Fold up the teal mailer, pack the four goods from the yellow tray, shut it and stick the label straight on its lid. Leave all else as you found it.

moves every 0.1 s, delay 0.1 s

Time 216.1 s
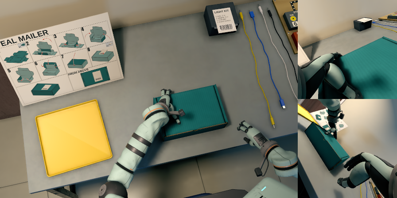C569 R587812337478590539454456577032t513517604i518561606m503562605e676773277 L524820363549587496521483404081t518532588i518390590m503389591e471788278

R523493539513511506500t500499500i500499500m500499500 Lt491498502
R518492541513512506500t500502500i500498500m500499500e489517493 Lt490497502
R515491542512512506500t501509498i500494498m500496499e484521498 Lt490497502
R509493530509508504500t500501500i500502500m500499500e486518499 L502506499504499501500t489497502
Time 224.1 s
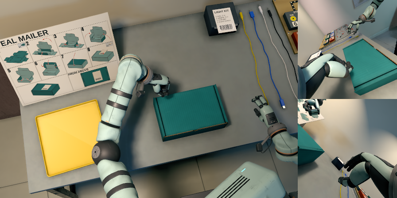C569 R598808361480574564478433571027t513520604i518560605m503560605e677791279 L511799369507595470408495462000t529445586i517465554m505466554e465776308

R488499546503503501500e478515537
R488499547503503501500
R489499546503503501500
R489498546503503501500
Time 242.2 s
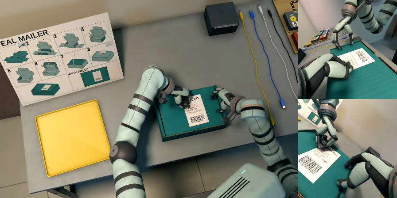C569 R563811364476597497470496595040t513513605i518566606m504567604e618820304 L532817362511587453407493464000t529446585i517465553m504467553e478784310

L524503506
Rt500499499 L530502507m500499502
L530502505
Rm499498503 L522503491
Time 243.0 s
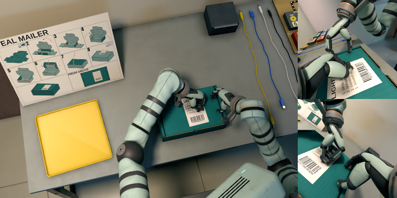C569 R563811364475597498470494595040t513513604i518566606m504566604e619820304 L544817359511588453407493464000t529446585i517465553m504466554e483787310

R500509499 L471503490
Rm498498503 L484504482
L500504476
L515504485
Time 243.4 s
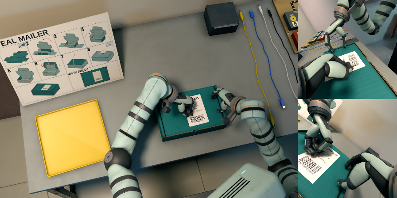C569 R563811364475597498470494595040t513513604i518566606m504566606e619820304 L534817353511588454407493464000t529446585i517465553m505465555e473790305

L526504498m499500500
Rm499499502 L531503505m499500501
L531503504e525500508
L523503491e513507499
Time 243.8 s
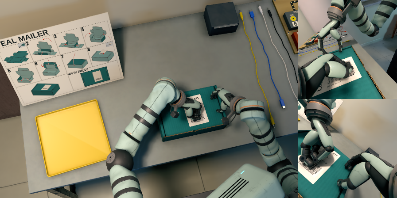C569 R562811364476597499470494595040t513513604i518566606m503566606e619820304 L543817351511588453407493464000t529446585i517465553m504466553e477791306

L511503478
L493503478m500499502
L478503485
L471503491
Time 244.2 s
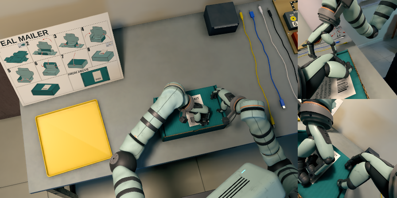C569 R563811364475597498470494595040t513513604i518566606m503566605e619820304 L547817345511588453407493464000t529446585i517465553m504466554e477794303

Rm499499502 L472502493
L482496495
R500508499 L491488498499499501500m501500499
R501501499 L489477500503497501500m501501499
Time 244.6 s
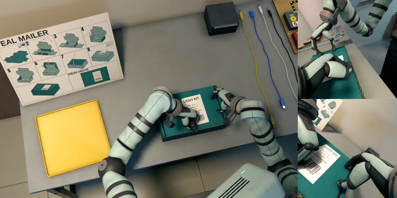C569 R563811364476597498470494595040t513513604i518566606m503566605e619820304 L537817341511588453407492464000t529446585i517465553m504466555e468794299

R502493499t500497501i500503500m499502503 L480470500506495501500
R509481500t500492501i500508500m499510502 L469472503508493500500e475492490
R518471502t500486500i500513500m500515499 L460478506509492500500e475496485
R529473506t500483500i500517500m501517498 L456484508510492500500
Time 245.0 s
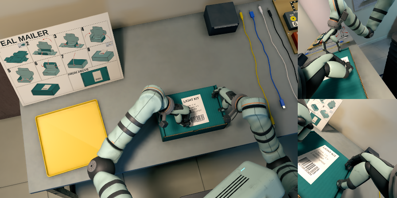C569 R564807365476597496470496595045t513510605i518568606m503568608e618819307 L528806343514591461410495457000t529446585i517465553m505466554e459790297

R538478511t500483499i500516499m501517498e519488514 L456488511510493501500
R544485514i500511498e522490509 L456492514509493501500
R543491514m500506499e521492504 L456495516509492501500
R526496508 L455497516510492501500
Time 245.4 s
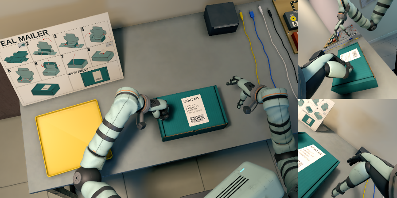C569 R580798369476597496470497595081t513492604i518587605m503588606e626814312 L509801349517596477416502446000t529446585i517465553m505466554e448789290

R508498502 L458498514509493501500
L474500507505496500500
L491500502
hold
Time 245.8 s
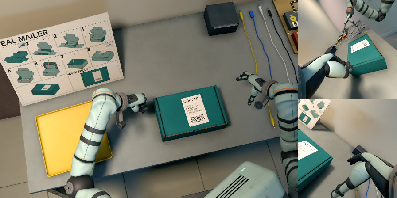C569 R586797372476597496470497595081t512490603i518589604m503590605e629813313 L492800355518598491422509439000t529446585i517465553m505466554e444789284

hold
R501499499
hold
R500499498 L501499499
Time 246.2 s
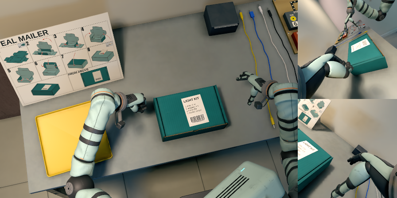C569 R587797372476597496470497595081t512490603i518589604m503590605e629813313 L492800355518598491422509439000t529446585i517465553m505466554e444789284

L502499499
hold
hold
hold
Lt500501501i500502503
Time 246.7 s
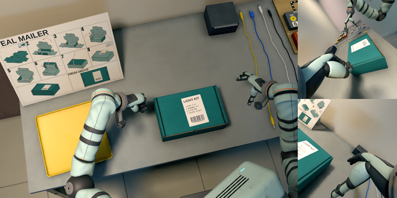C569 R586797372476597496470497595081t512490603i518589604m503590605e629813313 L492800355518598491422509439000t529446585i517465553m505466554e444789284

Lt499510510i500504522m499501510
Lt495532520i500489544m499491534
Lt489553518i502457549m499465548
Lt489551509i501447534m499445540
Lt488538500i500453509m499451520
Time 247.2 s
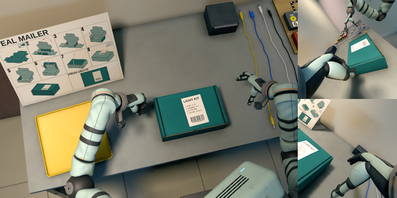C569 R586797372476597496470497595081t512490603i518589604m503590605e629813313 L492800355518598491422509439000t526472604i517459595m504461585e444789284

Lt492521497
Li499490498m500488500
Li500496499
Lm500498500
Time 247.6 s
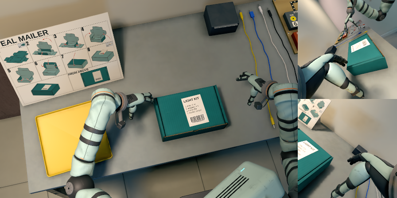C569 R586797372476597496470497595081t512490603i518589604m503590605e629813313 L492800355518598491422509439081t514509604i518412604m503412606e444789284

hold
hold
hold
hold
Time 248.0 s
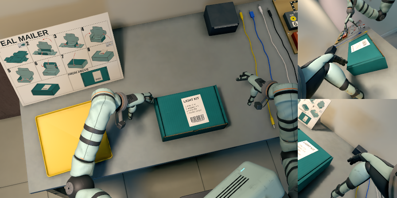C569 R586797372476597496470497595081t512490603i518589604m503590605e629813313 L492800355518598491422509439081t513511603i518413605m503411606e444789284

hold
hold
hold
hold
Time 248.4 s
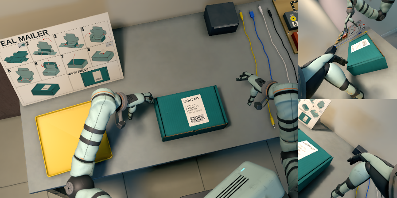C569 R586797372476597496470497595081t512490603i518589604m503590605e629813313 L492800355518598491422509439081t513511603i518413605m503411606e444789284

hold
hold
hold
hold
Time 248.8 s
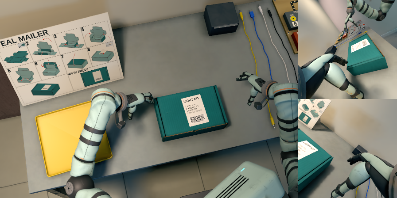C569 R586797372476597496470497595081t512490603i518589604m503590605e629813313 L492800355518598491422509439081t513511603i518413605m503411606e444789284

done
